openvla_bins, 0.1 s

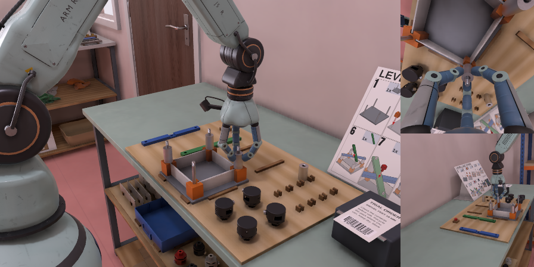R 94 51 896, 1 91 42, 83 -24 49, 18, tips 0 -16 146, 15 9 146, -16 9 146. Base. Camera 517, -3 -91 -42

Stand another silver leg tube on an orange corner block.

128 127 128 128 128 128 40 128 127 128 130 129 128 126 129 128 128 128 128
